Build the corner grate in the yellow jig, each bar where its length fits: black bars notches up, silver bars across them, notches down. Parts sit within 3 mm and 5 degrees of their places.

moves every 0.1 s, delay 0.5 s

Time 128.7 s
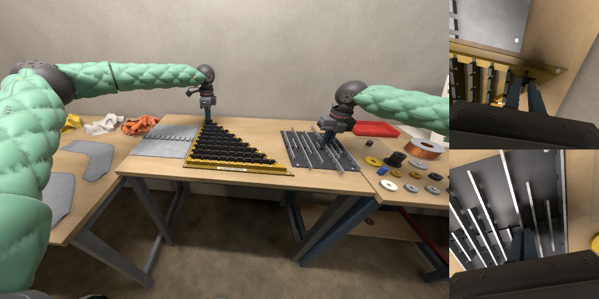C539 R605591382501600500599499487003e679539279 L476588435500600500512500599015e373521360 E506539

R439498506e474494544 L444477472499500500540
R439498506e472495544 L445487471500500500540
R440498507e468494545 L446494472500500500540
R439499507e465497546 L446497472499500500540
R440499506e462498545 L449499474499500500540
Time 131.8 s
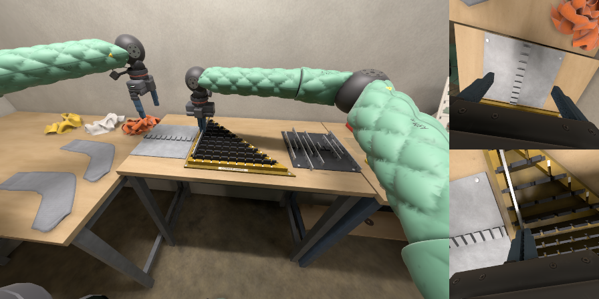C539 R473586400500600501599500487003e592528356 L418564407500600500512500599110e328521319 E506539

hold
L501498499
hold
R500500498
R500502497499499500500
R501503497
R501503498500500500500
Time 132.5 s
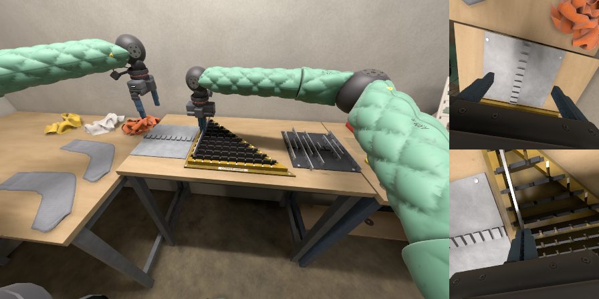C539 R474586400500600501599500487003e592528355 L419564407500600500512500599110e328521319 E506539

R501503499
R501504499
R501502499
R501500500
R501499500
R501499500
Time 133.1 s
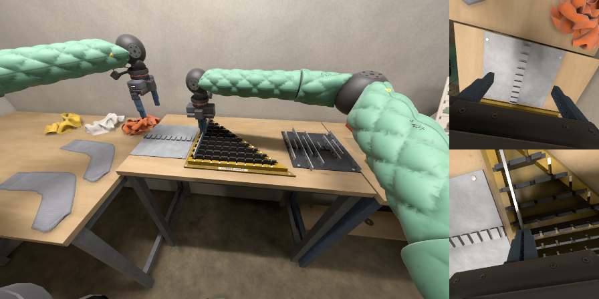C539 R473588399500600500599499488003e592529356 L419564407500600500512500599110e328521319 E506539

R501500500
R500502499
R500503498
R501503498
R501503498
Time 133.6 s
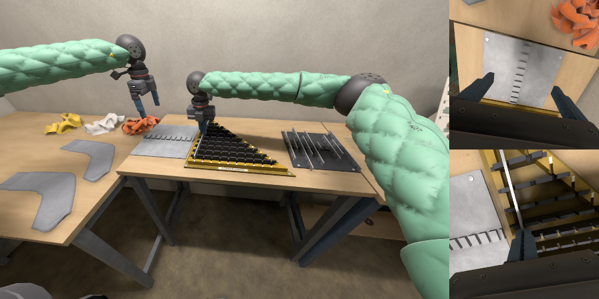C539 R474590400501600500599499488003e592531356 L419564407500600500512500599110e328521319 E506539

hold
hold
hold
R501499499500500500512
hold
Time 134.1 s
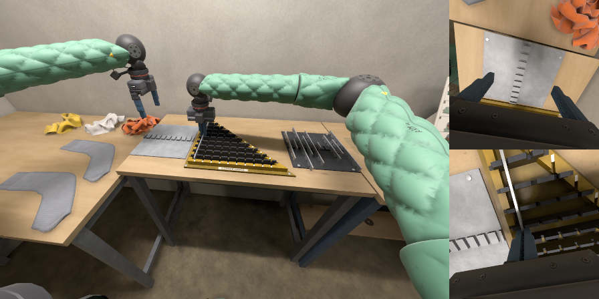C539 R474592400500600500599500488003e592532356 L419564407500600500512500599110e328521319 E506539

R501498499
R501496499
R501491499
R502486498
R508481498e503493498
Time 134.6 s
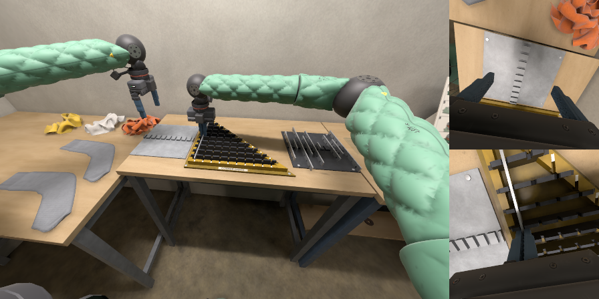C539 R474592400500600500599500488009e592532356 L419564407500600500512500599110e328521319 E506539

R517479497e509491496
R533484496e524496492
R546492495e537501488
R556497495
R559498494
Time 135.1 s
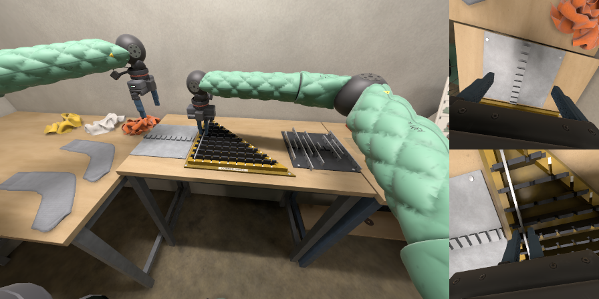C539 R474588399500600500599500488015e593531356 L419564407500600500512500599110e328521319 E506539

R559499494
R560499494e545504477
R560499494
R561498494
R559498494
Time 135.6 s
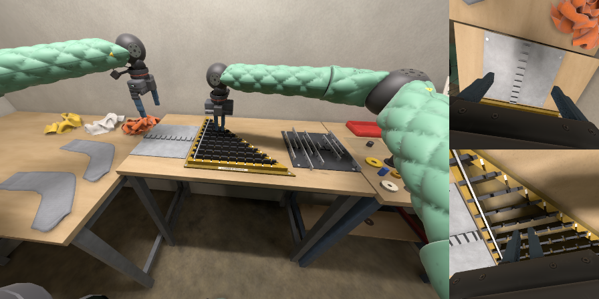C539 R495583397500600500599500488015e609527349 L419564407500600500512500599110e328521319 E506539

R560498494e538504471
R560499494
R560498494
R560499494
R559499495e531505467
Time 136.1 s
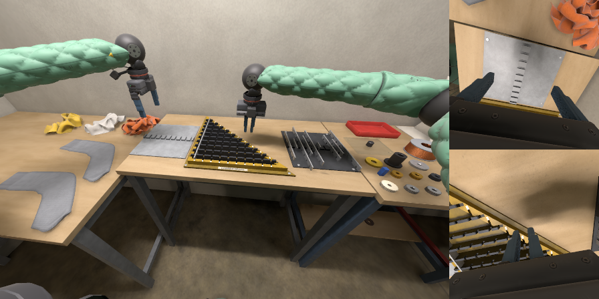C539 R530583394500600500599500488015e640530331 L419564407500600500512500599110e328521319 E506539

R555503495
R550507495
R540512496
R532514497
R521511497
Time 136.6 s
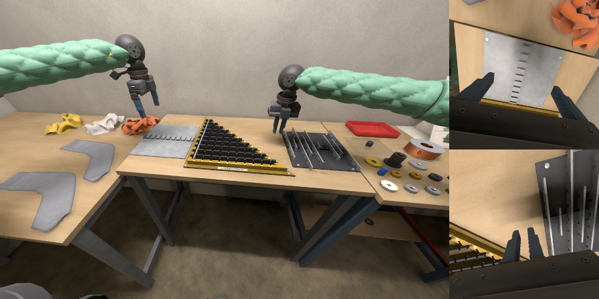C539 R561583391500600500599500488015e660532312 L418564407500600500512500599110e327521319 E506539

R513507498
R506502499
hold
hold
R500499499501500500500
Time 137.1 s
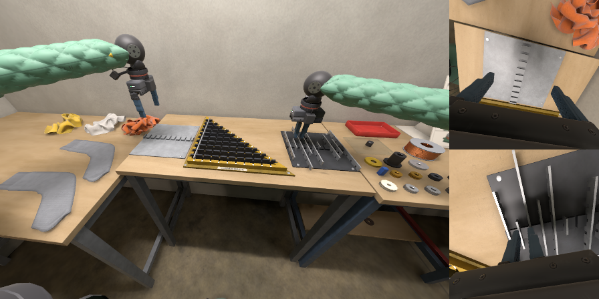C539 R580589389500600500599500488015e669537299 L418564407500600500512500599110e327521319 E506539

hold
hold
hold
hold
hold
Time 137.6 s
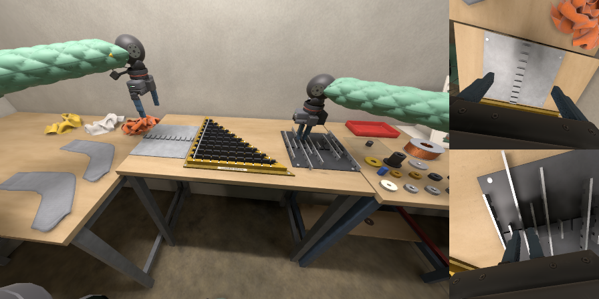C539 R582590389500600500599500488015e670537298 L418564407500600500512500599110e327521319 E506539

R499499498
hold
R500498499
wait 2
R501503499e497501505
R501507499e497502505
R501509499e497504505
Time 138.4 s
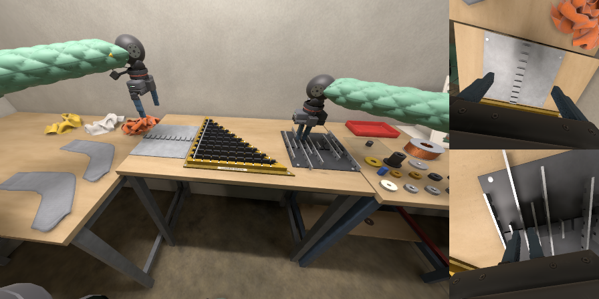C539 R582590389500600501599500488015e670537298 L418564407500600500512500599110e327521319 E506539

R501509499e497506505
R500506499e497505505
R500503499500500500485e497504505
Re496502506
hold
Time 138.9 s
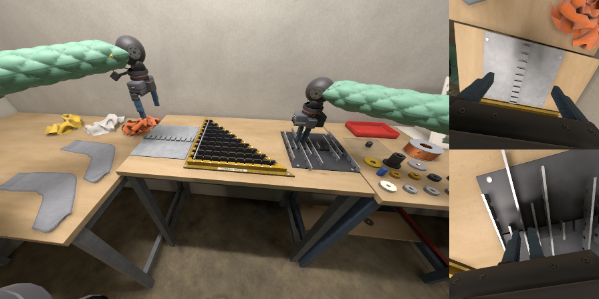C539 R582593389500600500599500488015e670538298 L418565407500600500512500599110e327522320 E506539

hold
R501498498
R501492498
R500484499
R498474500
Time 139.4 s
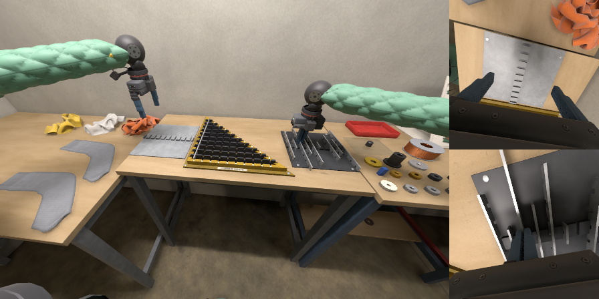C539 R582595389501600500599500488003e670539298 L418564407500600500512500599110e327521319 E506539

R494469500
R482472500
R468481501e481490525
R454490503e472490535
R443496505e467495541
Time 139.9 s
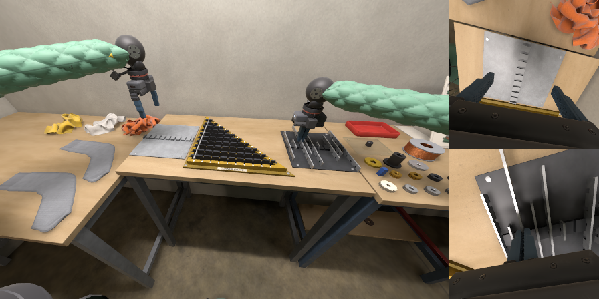C539 R581591389500600500599500488003e670538298 L418564407500600500512500599110e327522319 E506539

R438499505e462497544
R437499504e460498543
R436498503e457497542
R436498503e454497541
R438498504e452498539
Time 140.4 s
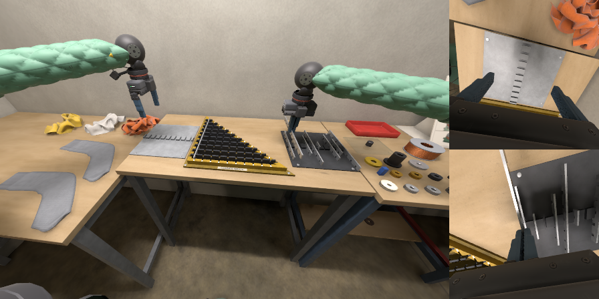C539 R562581391501600500599499488003e660531311 L418564407500600500512500599110e327521320 E506539

R438499504e450499537
R437498504e448500535
R439498504e447500532
R440498504e445501530
R443498504e448503526
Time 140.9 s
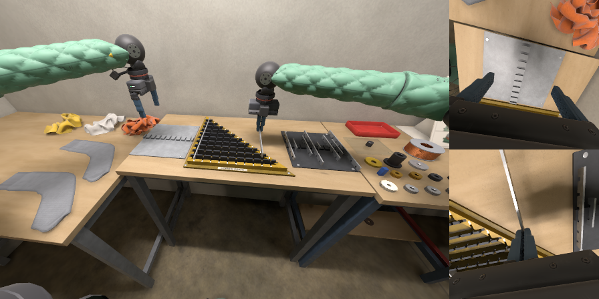C539 R532581394501600500599499488003e643528328 L418564407500600500512500599110e328521319 E506539

R450499503e451503522
R460501502e461503516
R471504501
R481507500
R491506500
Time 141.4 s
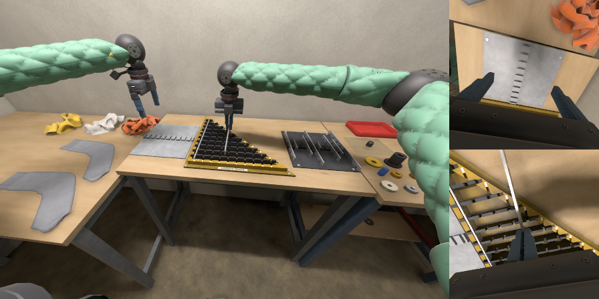C539 R496581397501600500599499488003e612526348 L419564407500600500512500599110e328521319 E506539

R497504499
hold
R501499499
hold
hold
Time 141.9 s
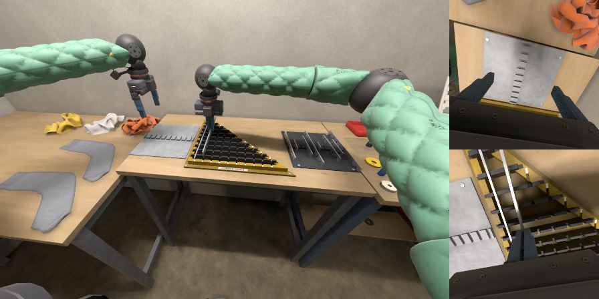C539 R482584399501600500599499488003e600527353 L419564407500600500512500599110e328521319 E506539

hold
hold
hold
R502498499
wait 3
R500499498
R500501497
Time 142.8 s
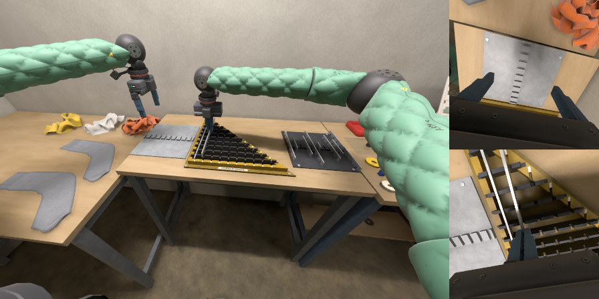C539 R481585399501600500599499488003e599528353 L419564407500600500512500599110e328521319 E506539

R501503497
R501504498
R501504499
R501504499
R501503499
hold
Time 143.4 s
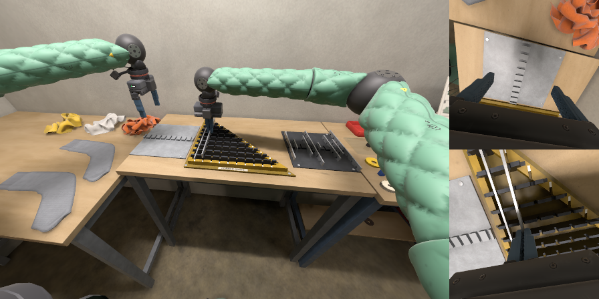C539 R481586398501600500599499488003e600528353 L419564407500600500512500599110e328521319 E506539

R501499500
R501499501
R501500500
R500501498
R500503498
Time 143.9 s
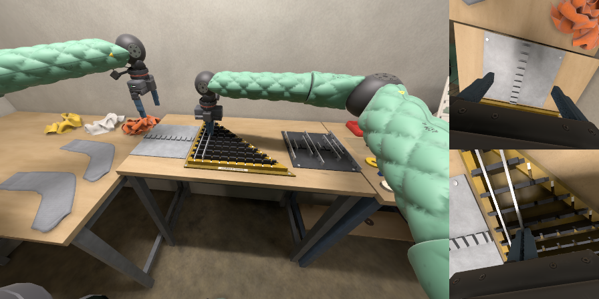C539 R481589399501600500599500488003e600530353 L419564407500600500512500599110e328521319 E506539

R501503498
R501503499
R501501499
hold
hold
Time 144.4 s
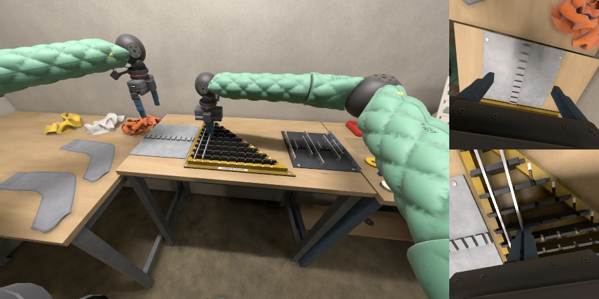C539 R481591399501600500599500488003e600531354 L419564407500600500512500599110e328521319 E506539

R501500499500500500512
R501499499
R501498499
R501496499
R501490499
R502485498e497494500
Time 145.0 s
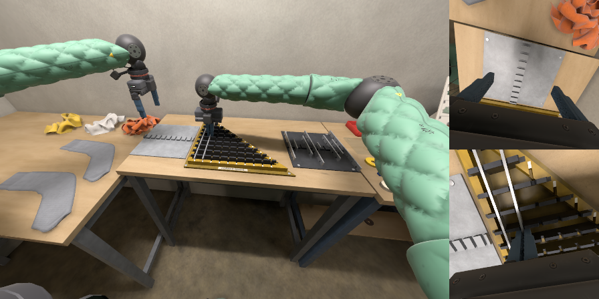C539 R481592399501600501599500488003e600532354 L419564407500600500512500599110e328521319 E506539

R510480497
R521479496
R537485495
R551493494e538502485
R559497492e546504480
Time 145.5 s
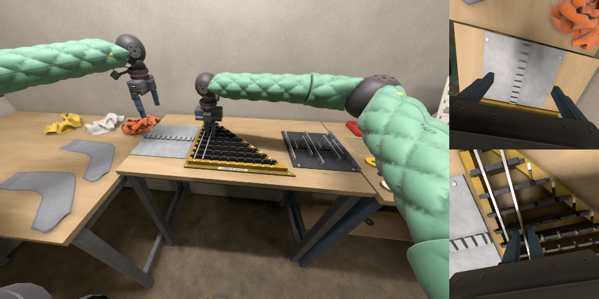C539 R482589399501600500599499488015e600531354 L419564407500600500512500599110e328521319 E506539

R563498492e547505477
R564499491e548507474
R564499491e546507472
R563498492e545509470
R563498492e543508468
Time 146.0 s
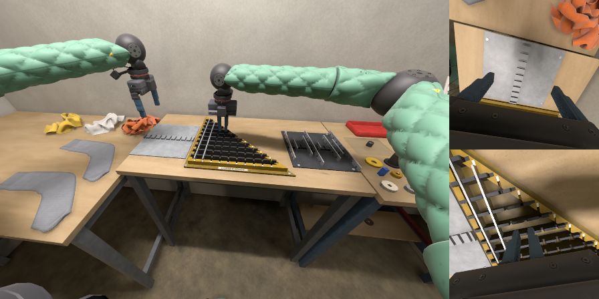C539 R502583396500600501599500488015e618527345 L419564407500600500512500599110e328521319 E506539

R564499492e541507466
R563499492e537507466
R563499492e536507464
R563498491
R564498491
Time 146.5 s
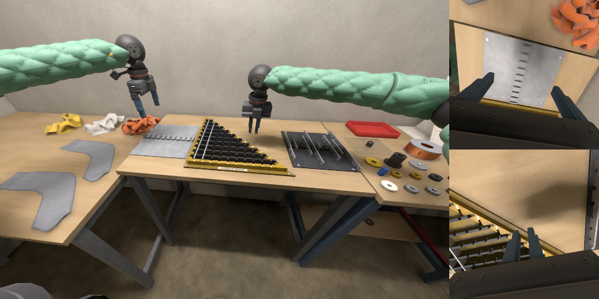C539 R535583392500600501599500488015e645530327 L419564407500600500512500599110e328521319 E506539

R564499492
R564499492e527506461
R564499492
R564498492
R562500492
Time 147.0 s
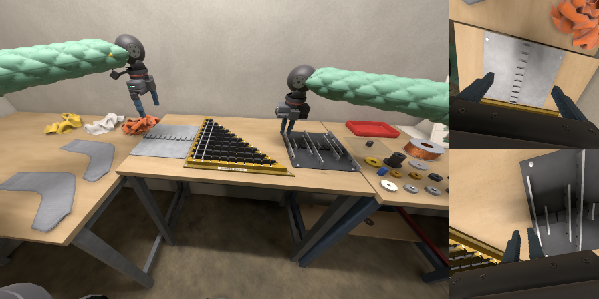C539 R568583387500600501599500488015e665533305 L418564407500600500512500599110e327521319 E506539

R559502492e516508468
R552506493e512504473
R544510494
R533514495
R523512496
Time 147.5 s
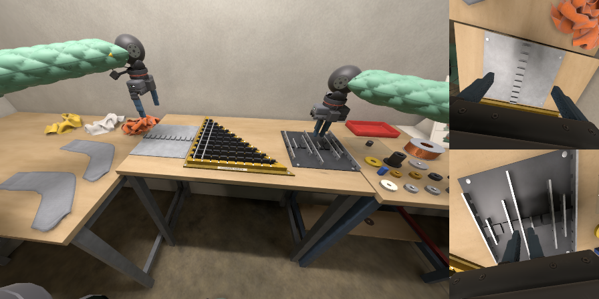C539 R602582383500600500599500488015e679537282 L418564407500600500512500599110e327521320 E506539

R514508498
R506502499
R501499499
hold
hold
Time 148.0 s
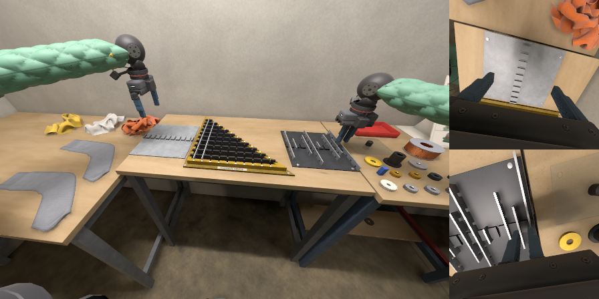C539 R622588380500600500599500488015e683539270 L418564407500600500512500599110e327521320 E506539

hold
hold
R498498499
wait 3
R499503499
R499508498
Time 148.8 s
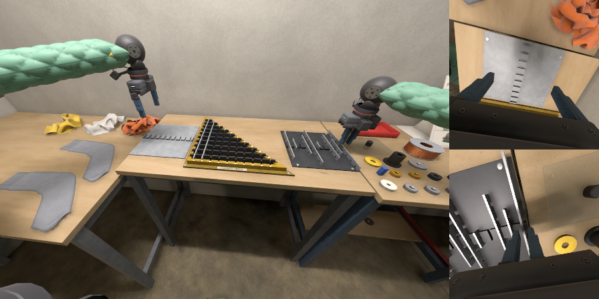C539 R625590380500600500599500488015e684541268 L418564407500600500512500599110e327521320 E506539

R500510498
R500508499
R500505499
R499503499500500500485
hold
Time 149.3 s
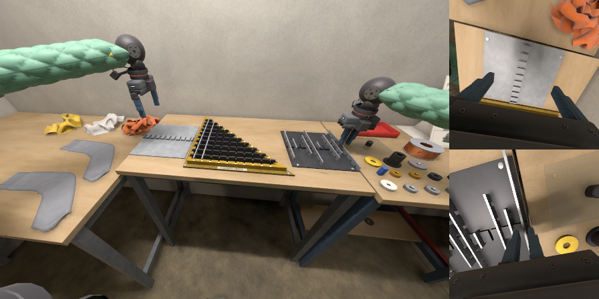C539 R624591380500600500599500488015e684541268 L418564407500600500512500599110e327521320 E506539

hold
hold
R500497499
R500492499
R500485499
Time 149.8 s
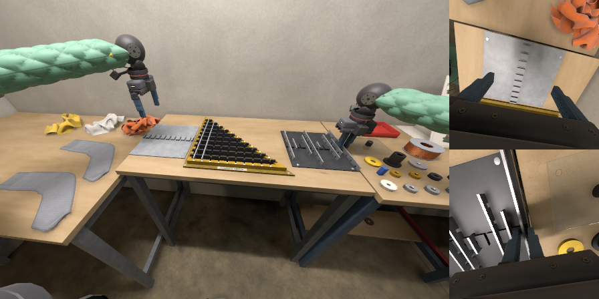C539 R624595380500600500599500488015e684542268 L418564407500600500512500599110e327521320 E506539

R498475499
R494468500e496490510
R483472500e494488515
R470480501
R454489502
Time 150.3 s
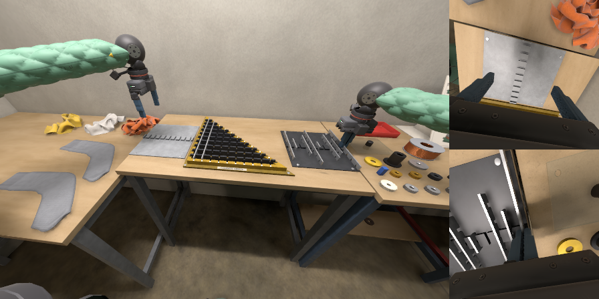C539 R624592380500600500599500488003e684542268 L418564407500600500512500599110e327521320 E506539

R443495503
R439498503e481493541
R438499503e478492543
R437498503e475492545 L500498498
R437498503e473496546
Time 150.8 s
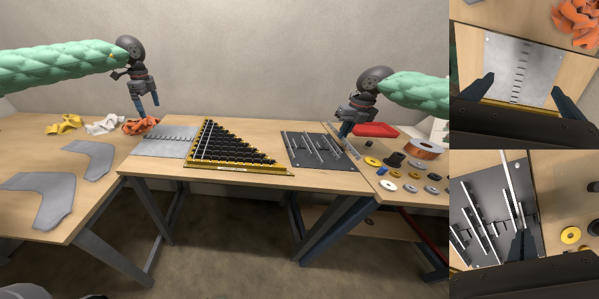C539 R612581381500600500599500488003e681537275 L418564408500600500512500599110e327521320 E506539

R438498502e470496546
R438499502e468495545
R439498503e465495545
R437498503e462495545
R439498503e460495543
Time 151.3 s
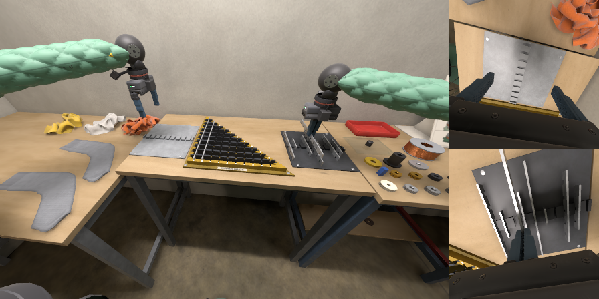C539 R579581383501600500599499488003e671533296 L418564407500600500512500599110e327521320 E506539

R437499502
R439498502
R440498502e453498539
R441498503e450497537
R439498503e449498535
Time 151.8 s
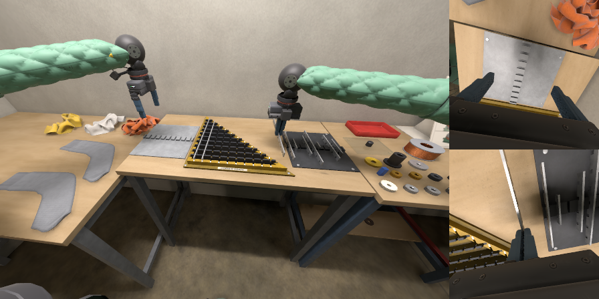C539 R550581385501600500599499488003e658530314 L418564407500600500512500599110e327521319 E506539

R440499502e449500532
R444498502e451501528
R454500502e456503523
R462501502e464504518
R473504501e473505513
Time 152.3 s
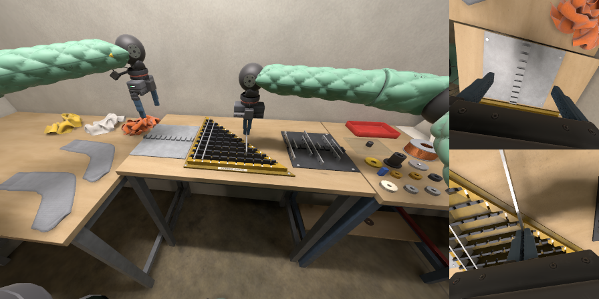C539 R514581388501600500599499488003e629526338 L418564407500600500512500599110e328521319 E506539

R482507499
R492507499
R497504499
hold
R501499499
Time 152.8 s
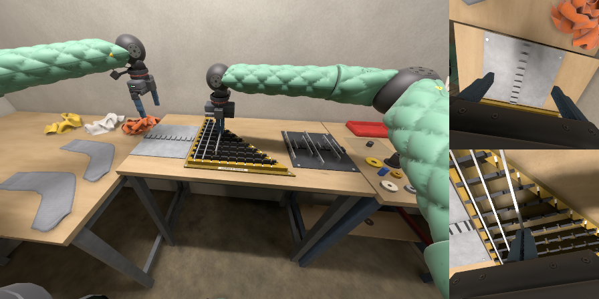C539 R490583390501600500599499488003e610525349 L419564407500600500512500599110e328521319 E506539

hold
hold
hold
hold
R502498499
R503498499
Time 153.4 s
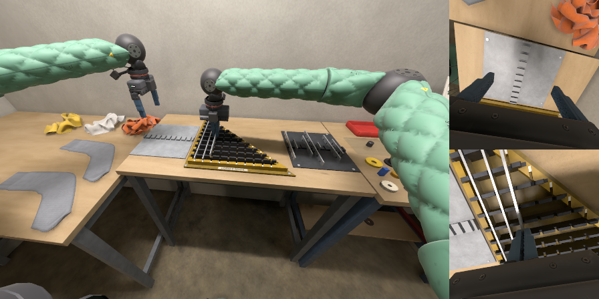C539 R488585390501600500599500488003e608527350 L419564407500600500512500599110e328521319 E506539

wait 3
R500499498
R500501497
R500503497
R500504498
R501504498
R501504499
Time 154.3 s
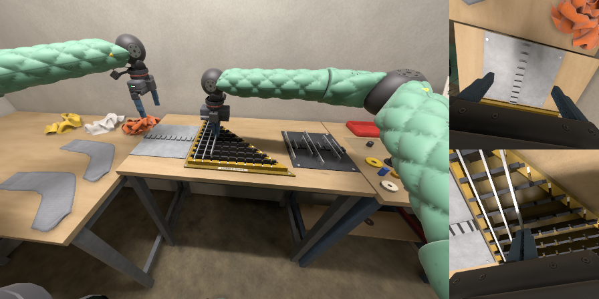C539 R488586390501600500599500488003e608527350 L419564407500600500512500599110e328521319 E506539

R501503499
R501501500
R501500500
R501500500
R501500500
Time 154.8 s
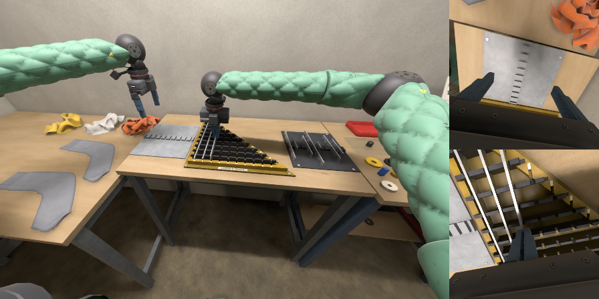C539 R488588389501600500599500488003e608529350 L419564407500600500512500599110e328521319 E506539

R501501499
R500502498
R500504498
R501504499
hold
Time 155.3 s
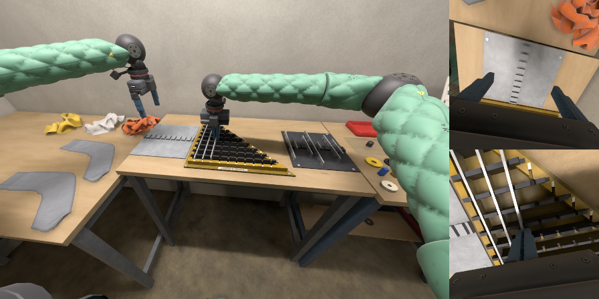C539 R488590390501600500599500488003e608530350 L419564407500600500512500599110e328521319 E506539

R501500499
hold
hold
R501499499500500500512
hold
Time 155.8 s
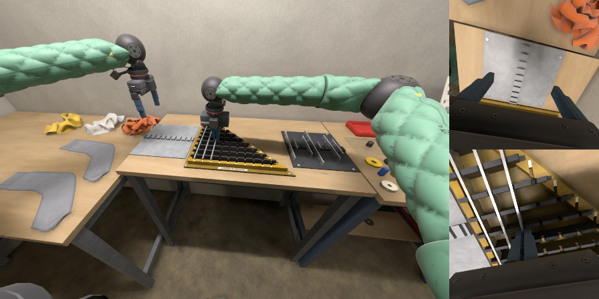C539 R488592390500600500599500488003e608531350 L419564407500600500512500599110e328521319 E506539

R501498499
R501495499
R501490499
R502485498
R510480498
R521478499e513492493
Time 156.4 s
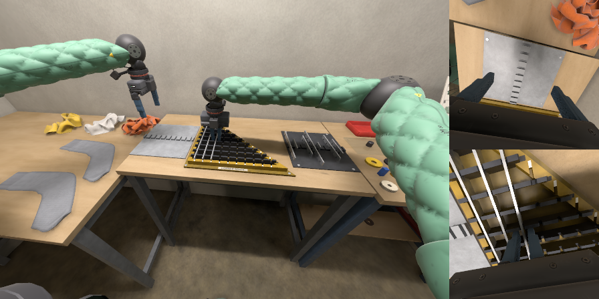C539 R488592390500600500599500488015e608531350 L419564407500600500512500599110e328521319 E506539

R538484499e527495487
R552493498e540502481
R560498499e545507477
R563499499e546508474
R565499499e546508471
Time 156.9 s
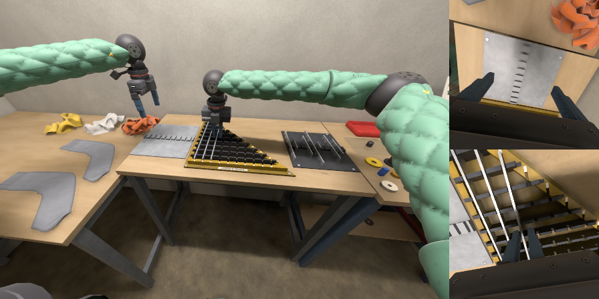C539 R493584390500600500599500488015e612527348 L419564407500600500512500599110e328521319 E506539

R566499498e546508468
R564499498e541507468
R565498498
R565498498
R565499499
